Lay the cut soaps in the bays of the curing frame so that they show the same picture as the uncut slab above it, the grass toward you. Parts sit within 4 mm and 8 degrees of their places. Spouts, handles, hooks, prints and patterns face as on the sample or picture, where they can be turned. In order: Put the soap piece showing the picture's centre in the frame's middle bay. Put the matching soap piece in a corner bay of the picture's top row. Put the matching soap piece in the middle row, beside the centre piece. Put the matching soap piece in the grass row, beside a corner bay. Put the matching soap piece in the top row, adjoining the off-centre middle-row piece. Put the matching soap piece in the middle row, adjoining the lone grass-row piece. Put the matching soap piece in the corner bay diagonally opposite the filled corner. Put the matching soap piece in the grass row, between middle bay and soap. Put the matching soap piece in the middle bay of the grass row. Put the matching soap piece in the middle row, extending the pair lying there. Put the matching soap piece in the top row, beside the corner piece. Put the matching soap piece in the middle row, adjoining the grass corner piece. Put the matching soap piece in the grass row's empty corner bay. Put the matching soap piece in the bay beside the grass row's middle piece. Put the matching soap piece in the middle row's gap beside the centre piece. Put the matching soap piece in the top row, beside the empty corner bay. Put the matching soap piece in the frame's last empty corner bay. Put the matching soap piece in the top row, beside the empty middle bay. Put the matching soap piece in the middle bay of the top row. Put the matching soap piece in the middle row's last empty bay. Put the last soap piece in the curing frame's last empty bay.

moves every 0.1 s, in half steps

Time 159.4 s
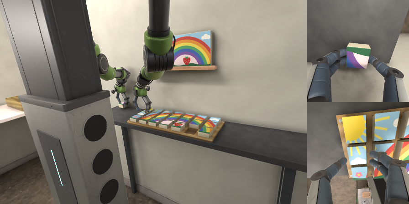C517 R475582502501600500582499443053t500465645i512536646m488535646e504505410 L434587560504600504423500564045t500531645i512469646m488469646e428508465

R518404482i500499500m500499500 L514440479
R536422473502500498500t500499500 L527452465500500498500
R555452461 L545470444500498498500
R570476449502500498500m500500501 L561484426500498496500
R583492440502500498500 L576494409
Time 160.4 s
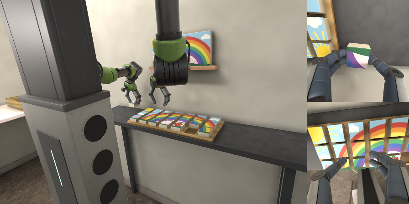C517 R505569481503600504582500443054t500464645i512535646m488535647e513513384 L461579527507600505421502562045t500531645i512469646m488469646e426514441

R592500433502500496500 L589498393
R592500433 L589500393499498494500
R590500433504500498500 L589500393
R590498433 L591498393499498494500
R590498433504500498500 L591498393
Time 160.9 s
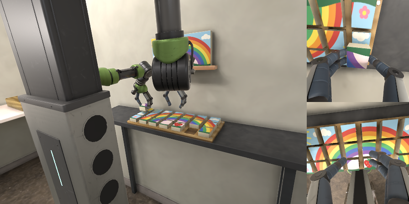C517 R525569467504600507582500443054t500464645i512535646m488535647e513514371 L481579504510599506421505561045t500531645i512469646m488469646e424514434

R592498433 L589498393498498496500
R590500433502500496500 L589500393498498496500
R590500433502500496500 L591500393499498494500
R590500433504500496500 L591500393
R592500433 L591498393499498494500
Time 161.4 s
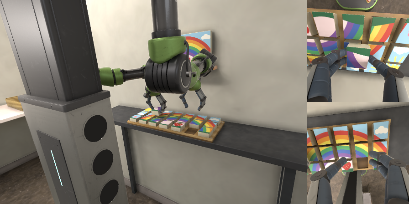C517 R545569453506599509582500443054t500464645i512535646m488535647e510514365 L500579481513599507420506560045t500531645i512469646m488469646e427514434

R590500433502500498500 L589498393
R590500433502500496500 L589498393498498496500
R590498433502500496500 L591498393498498496500
R590498433502500496500 L591498393498498496500
R590498433502500498500 L589500393499498494500
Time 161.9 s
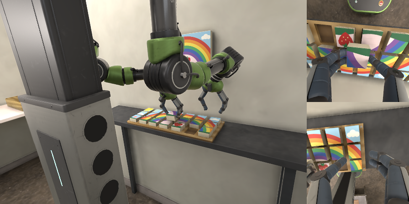C517 R566569438508599511582500443054t500464645i512535646m488535647e509514366 L520579458515599507419508558045t500531645i512469646m488469646e439512434

R590500435502500498500 L585498396
R588498436502500496500 L578500406
R585500438502500496500 L567500420498498496500
R575498445502500496500 L549510439
R562498454502500498500 L532520459
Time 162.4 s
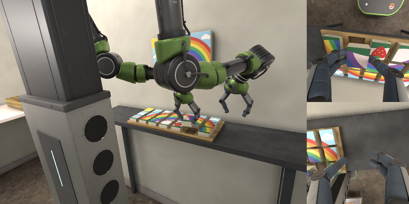C517 R585569425509599514582500443054t500464645i512535646m488535647e515514371 L535581440518598507419511557045t500531645i512469646m488469646e454508431

R543496468 L516524478500500498500
R524498480 L505522489
R511498489500500498500 L498514496
hold
hold
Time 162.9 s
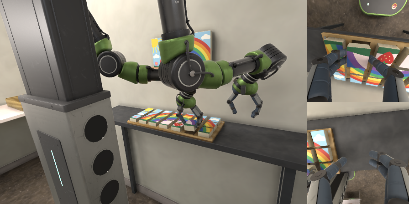C517 R590569422510598514582500443054t500464645i512535646m488535647e518514372 L537584438518598507419511557045t500531645i512469646m488469646e457507430

hold
R498498500
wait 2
R496498500 L496500500
R494498503
hold
L496498500
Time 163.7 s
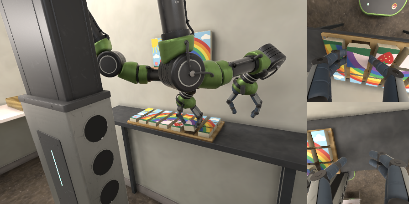C517 R589569422510598514582500443054t500464645i512535646m488535647e518514372 L537585438518598507419511557045t500531645i512469646m488469646e457507430

hold
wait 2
L496512500500500498500
L496524500500500496500
L490526501
L488516499
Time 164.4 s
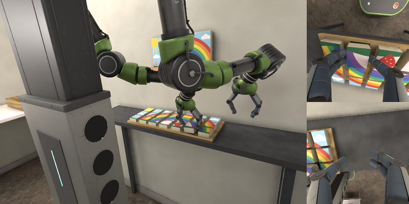C517 R589569422510598514582500443054t500464645i512535646m488535647e518514372 L536588439520598507419512557045t500531645i512469646m488469646e457507430

L492510499499500508500
L500508500497500516500
L506512501494500525500t500489498i500512497
L506512501494500525500
L504506502496500518500
